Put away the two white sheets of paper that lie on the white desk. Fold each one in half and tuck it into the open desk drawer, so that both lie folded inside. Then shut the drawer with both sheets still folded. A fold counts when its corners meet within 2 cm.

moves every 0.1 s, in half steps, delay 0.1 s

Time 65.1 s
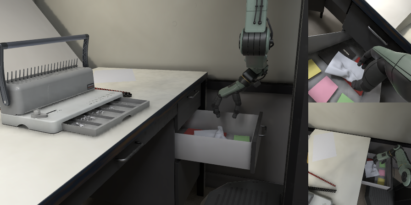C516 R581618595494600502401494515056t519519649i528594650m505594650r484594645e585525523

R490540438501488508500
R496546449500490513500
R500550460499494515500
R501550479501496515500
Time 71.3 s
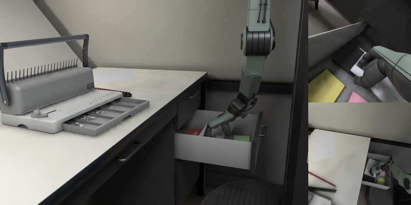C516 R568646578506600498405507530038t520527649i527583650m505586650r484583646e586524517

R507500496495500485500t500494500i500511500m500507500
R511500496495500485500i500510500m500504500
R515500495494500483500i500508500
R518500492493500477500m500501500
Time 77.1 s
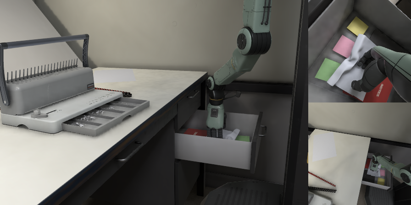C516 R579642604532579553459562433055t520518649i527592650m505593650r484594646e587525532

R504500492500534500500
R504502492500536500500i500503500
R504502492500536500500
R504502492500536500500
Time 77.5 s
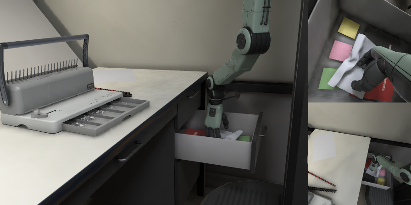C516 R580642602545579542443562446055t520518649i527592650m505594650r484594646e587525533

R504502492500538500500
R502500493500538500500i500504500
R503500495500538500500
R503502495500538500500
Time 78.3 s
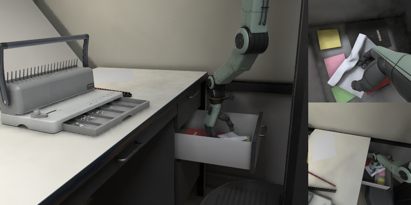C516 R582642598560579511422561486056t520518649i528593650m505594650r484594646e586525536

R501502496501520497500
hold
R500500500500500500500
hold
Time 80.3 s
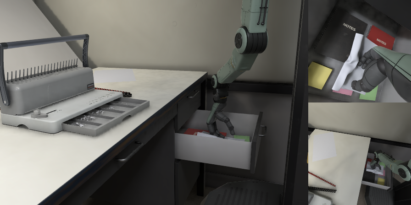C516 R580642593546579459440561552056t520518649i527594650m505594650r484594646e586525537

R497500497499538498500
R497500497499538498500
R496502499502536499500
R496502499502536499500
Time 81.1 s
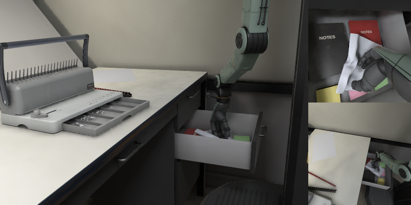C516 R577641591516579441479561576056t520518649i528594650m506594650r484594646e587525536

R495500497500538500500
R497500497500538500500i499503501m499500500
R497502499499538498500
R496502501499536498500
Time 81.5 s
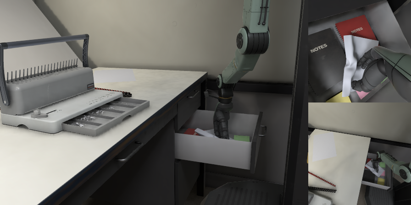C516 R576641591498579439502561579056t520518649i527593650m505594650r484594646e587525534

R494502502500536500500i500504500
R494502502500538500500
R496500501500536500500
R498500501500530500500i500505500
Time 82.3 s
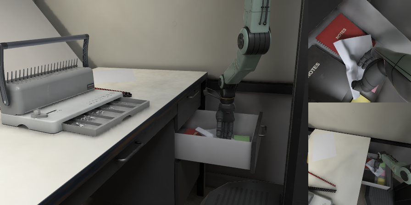C516 R573641592475579444532562572056t520518649i527594650m505594650r484594646e587525532

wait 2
R498502501502492499500
R497502499502484499500
R497500499501480497500
R496502499502476499500
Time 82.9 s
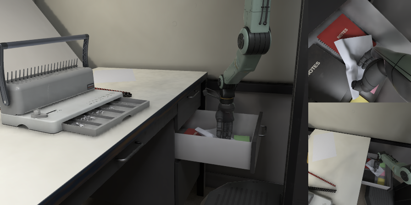C516 R573641592479580443527560575056t520518649i527594650m505594650r484594646e587525532

R496502499502472499500
R495502497504470499500
R491502490504470499500
R487502479504468501500
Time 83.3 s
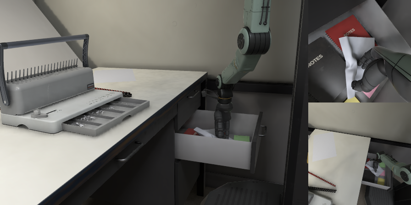C516 R573642591492581443512558581056t520518649i527594650m505594650r484594646e587525531

R486502475503466501500i500502500
R485502473502466499500
R485504473504468501500
R485504473503472501500i500501500
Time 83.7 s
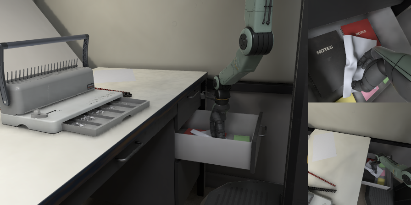C516 R570642587506583445492555583057t520518649i527595650m505594650r484594646e588525526

R486502475503482501500
R484502476503494501500
R484502478503498501500
R487502479
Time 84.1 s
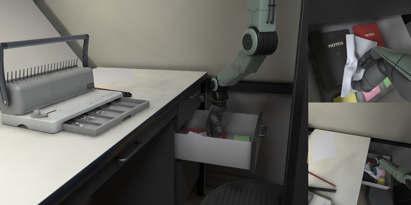C516 R567642582511585448483553583057t520518649i527595650m505594650r484594646e590525521

R488502483503500501500i500501501
R489502487
R495502491
Ri501501500
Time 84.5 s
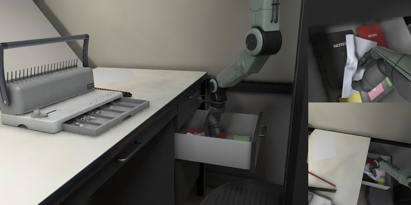C516 R565642579511586450483551584056t520518649i527594650m505594650r484594646e591525519

hold
R499502498
hold
R500500500500498500500t500502500i500499500m500498500r500498500
R501496504500492500500t500505500i500495500m500495500r500495500
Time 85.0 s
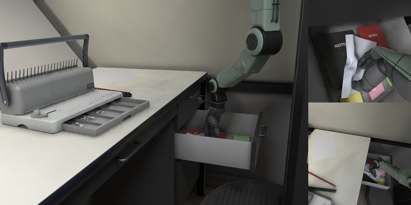C516 R564642579511586450483551584056t520518649i528593650m505594650r484594646e591525519

R505488509500486500500r500495500
R507480515500476500500t500504500i500495500m500495500r500495500
R510474518498470501500t500504500i500495500m500495500r500495500
R511470522500468500500
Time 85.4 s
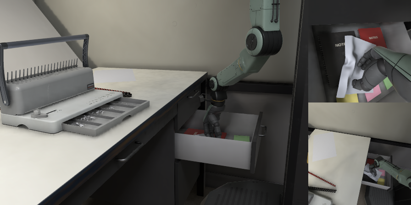C516 R566639581518586452471551581045t520523649i528588650m505588650r484589646e591525519

R511470522500466500500t500504500
R509478516501464502500i500498500
R504484511501464504500t499500500i499500500
R504488505500466506500t500501500i500499500
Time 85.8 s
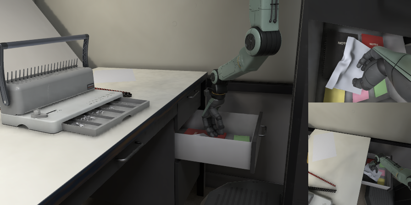C516 R569633585528587459450550570038t520527649i528584650m505585650r484585646e590525519

R501490504501466508500i500501500
R501494502501466508500t500501500
R501494502501466508500
R501492504501466508500
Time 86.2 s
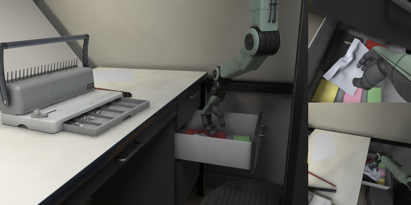C516 R569631586533589468430546554038t520527649i527585650m505585650r484585646e590525519

R501492504501466508500
R501494502501466510500
R501494502503466510500
R501494502502466508500
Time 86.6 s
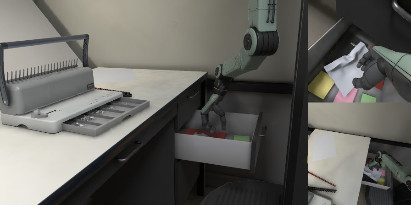C516 R569630588534592478415540534038t520528649i527585650m505585650r484585646e589525520

R501494502501468508500
R503492503501468508500
R503492503501466508500
R501494504501466508500
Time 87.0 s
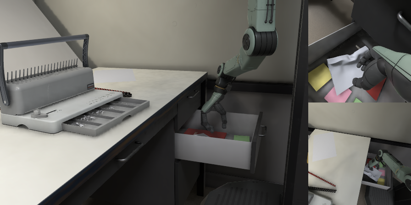C516 R570628589532594489406533511038t520528649i527585650m505585650r484585646e588525521

R501494504501466508500
R503492503501466508500
R503492503501466508500
R503494503501466508500
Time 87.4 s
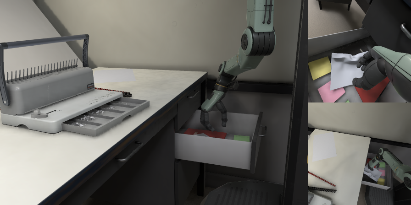C516 R570627590528596498405527486038t520528649i527585650m505585650r484585646e588525524

R503494503502466508500
R503494503502466508500
R503494503501468508500
R503494503500470506500
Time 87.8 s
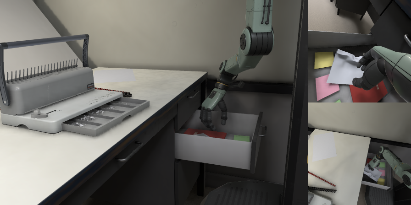C516 R570625591521598506410521461038t520528649i527585650m505585650r484585646e588525527

R501494504500472506500
R501496502499480504500
R503498501501488502500
hold
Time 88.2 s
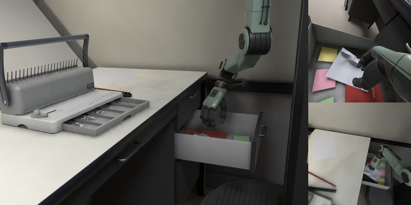C516 R570624591515598510418518446038t520528649i527585650m505585650r484585646e588525530

hold
R500500500500500500500
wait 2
R500510500e500510500
R500526500e500528500
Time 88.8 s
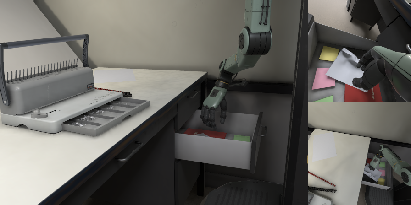C516 R570625592515598510419518444038t520528649i527585650m505585650r484585646e588526530

R500540500e501540502
R500546500e499542504
R500544500e499540503
R500534500e499540498
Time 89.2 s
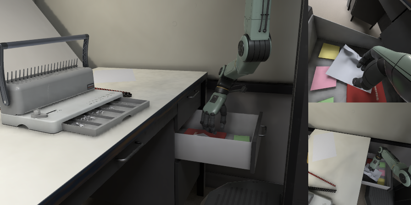C516 R570634592515598510419518444038t520528649i527585650m505585650r484585646e588535531

R500518500e501528496
hold
hold
hold
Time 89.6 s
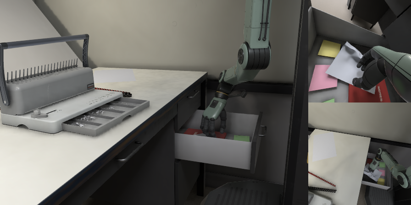C516 R570637592515598510419518444038t520528649i527585650m505585650r484585646e588538530

hold
R487494492497496503500t500499500m500501500r500501500
R473488482496492506500t500496500i500504500m500504500r500504500
R467488475496492508500t500492500i500508500m500508500r500508500
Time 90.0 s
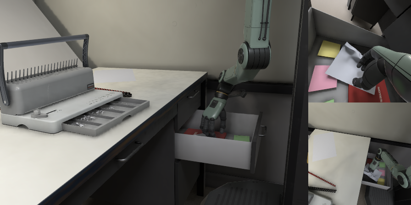C516 R568636590513599509420516442039t520527649i527585650m505585650r484586646e588538529

R465494471494490508500t500491500i500509500m500509500r500509500
R467498469494490506500
R466500467494492506500
R468504466496492506500
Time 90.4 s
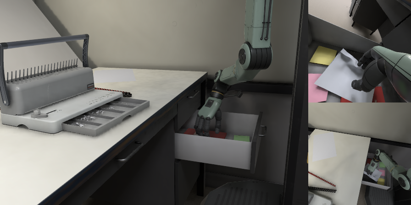C516 R561635584508600506424510436057t519518649i528594650m505595650r484595646e588538527

R472510471496492506500
R481518481
R491524492497498505500
R497526497
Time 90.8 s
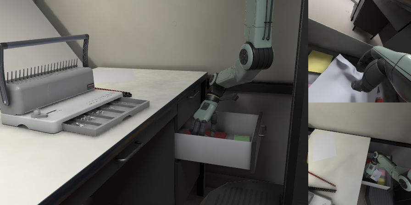C516 R555638578505600504426506433058t519518649i528595650m505595650r484595646e588538528

R498528501
R500528500
R500526500
R500514500
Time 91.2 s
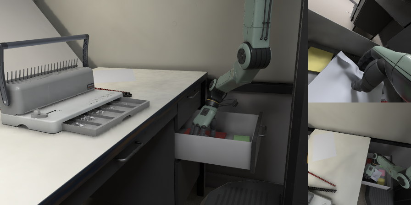C516 R555644578503600503426504432058t519518649i528594650m505595650r484595646e587538532

R500504500
R499500498498500501500
hold
hold
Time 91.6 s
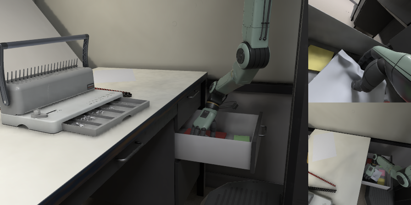C516 R555646578503600502426504432058t519518649i528594650m505595650r484595646e587538532

Rt500504500i500498500m500498500r500498500
R500502500499500503500t500507500i500495500m500495500r500495500
Rt500510500i500491500m500492500r500491500
R501500502499500503500t500511500i500489500m500490500r500489500
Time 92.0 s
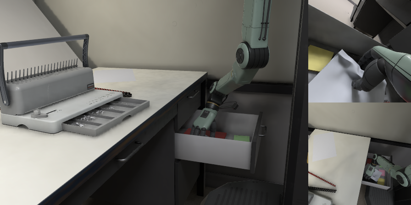C516 R555646578502600502426502432047t519524649i527590650m505590650r484591646e587538533

R501500502497500503500t500510500i500489500m500489500r500489500
Rt500510500i500489500m500489500r500489500
Rt500508500i500494500m500493500r500494500
Rt500504500i500492499m500495500r500494500
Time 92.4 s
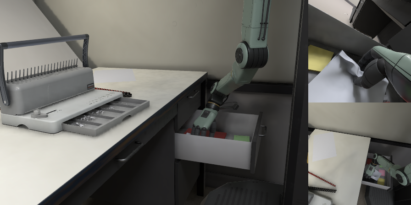C516 R555646578500600500426500432027t519533649i528580651m505579650r484578646e587538534

R500502500t500502499i500495499m500499499r500495500
Rt501506498i499492498m500497499r500493500
Rt501509498i499492498m500497499
hold
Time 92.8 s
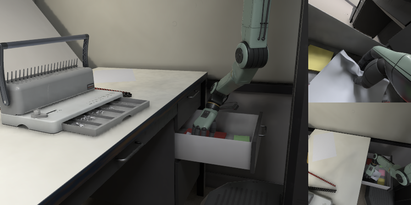C516 R555646578500600500426500432020t520536648i527576650m505575649r484572646e587538534

hold
R502498499r500499499
R505490503500498500500t500503499i500498500r500498499
R508480506m500499500
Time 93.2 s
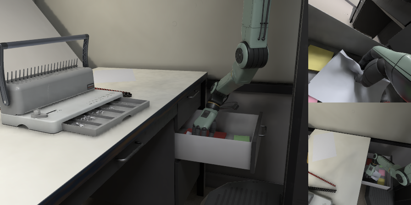C516 R555645578500600500427501432012t520541647i527571649m505574649r484570645e587538534

R511476509500496500500
R511476509500496500500t500502500i500498499r500499500
R511476509500496500500m500499500
R512474511500496500500r500499500
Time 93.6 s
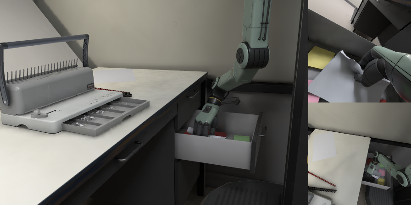C516 R558639580500600501429500430009t520543647i527570649m505573649r484569645e587538532

R514472512499494498500i500499500
R515472514499494498500t499500500r500498500
R513474515500496500500t500499501i500500501
R513478513498496501500t500498501m500500501
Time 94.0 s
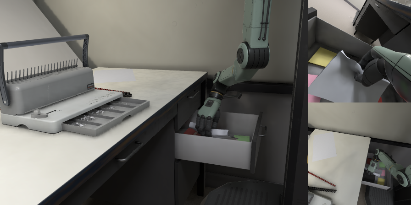C516 R561633583500600501431500427009t520542648i527570649m505572649r484568645e587538532

R508488506
Rr500498500
R500500500m500499500
hold
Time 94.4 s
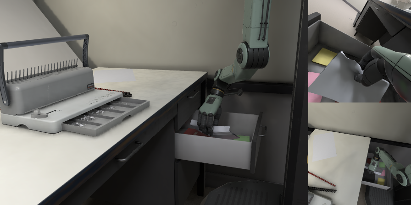C516 R562632584500600500432500426011t520541648i527570650m505571650r484566646e587538533

hold
Rt499500500
R500498500498498501500t499499500
R504494501495496504500
R509486503490494509500
R514480504483492514500
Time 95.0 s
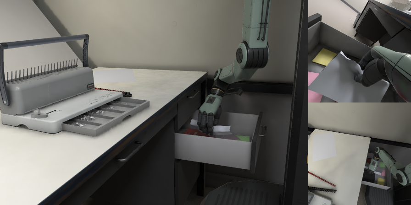C516 R562631584498600497434496425012t520540648i527570650m505571650r484566646e587538536

R516478503480492515500
R516478503480492515500
R513482502483492512500
R509488501488494508500
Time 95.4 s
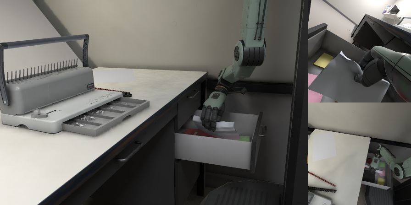C516 R565626584486598483440478423012t519539648i527570650m505571650r484566646e588537546

R504494499493496504500
hold
R500500500
hold
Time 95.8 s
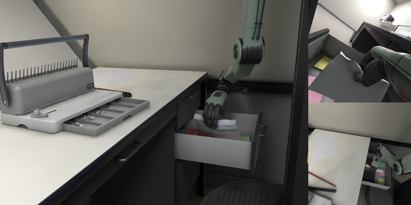C516 R566624584484596478443473423012t519539648i527570650m505571650r484566646e588537548

hold
R500498500
R500490500e500490500
R500476500e501476502
R500468500e501466502
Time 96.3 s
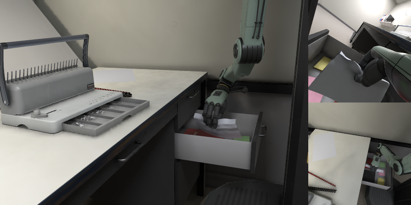C516 R566622584484596478443473423012t519539648i527570650m505571650r484566646e588534548

R500472500e501470502
hold
R500498500
hold
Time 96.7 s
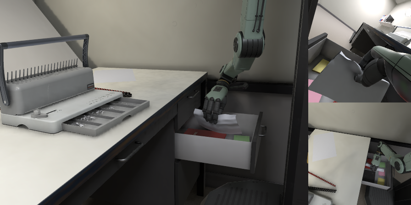C516 R566618584484596478443473423012t519539648i527570650m505571650r484566646e588530548

hold
R503498501500506500500
R506494504502514499500
R507492508503520497500
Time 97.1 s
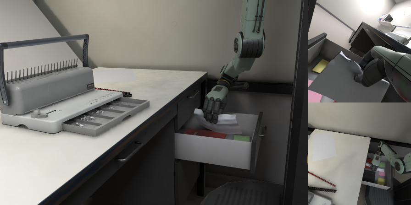C516 R567618584483596480439473426012t519539648i527570650m505571650r484566646e588531546

R509492510505526496500
R512490511503532497500
R511490513503534497500
R509492516502534499500
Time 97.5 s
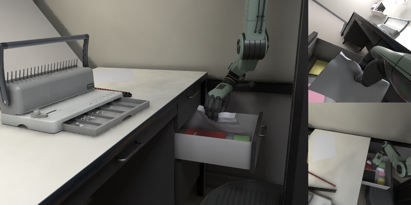C516 R569616587482597486422477441012t519539648i527570650m505571650r484566646e589531540

R510494518501534502500
R511494520499534504500
R508494518496534508500
R506496519497534509500
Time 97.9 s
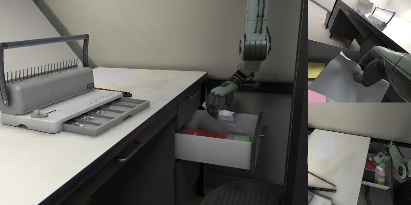C516 R571614592475596491411473464012t519539648i527570650m505571650r484566646e590532538

R504496520497532511500
R502498518497532511500
R500498519500532513500
R497498518501530515500
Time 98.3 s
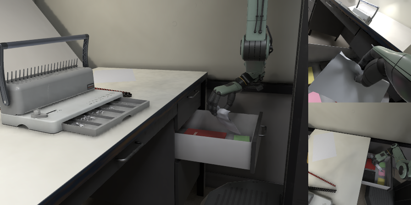C516 R571613596465593496407464488012t519539648i527570650m505571650r484566646e590532536

R495498518499530517500
R493500517499530517500
R491502518502528518500
R486504515502528520500
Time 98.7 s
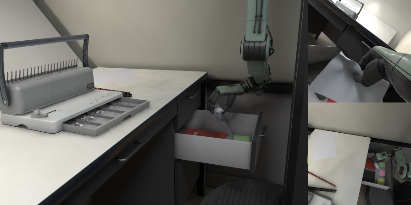C516 R569613601452588505413452509012t519539648i527570650m505571650r484566646e591532535

R482506514505526522500
R480506511504522520500
R482504510504520518500
R485504507504514513500
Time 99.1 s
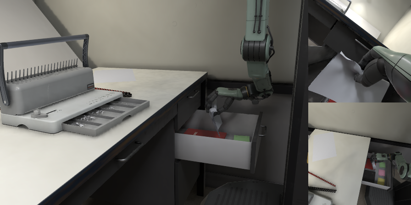C516 R564614604441579517424439522012t519539648i527570650m505571650r484566646e591532535

R490504503502508508500
R496500501501504504500
R498500501
hold
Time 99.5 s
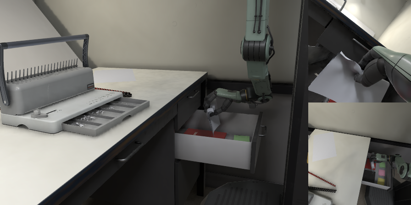C516 R563614605439576521427436524012t519539648i527570650m505571650r484566646e591532535

R500500500
R500500500
R492508501501502504500
R483516499503504510500
R480522498504506511500
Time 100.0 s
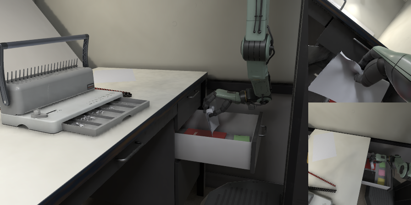C516 R561616605437574522430433525012t519539648i527570650m505571650r484566646e592532538

R484526495504508511500
R496526493
R510524492499502496500
R518522492498500492500
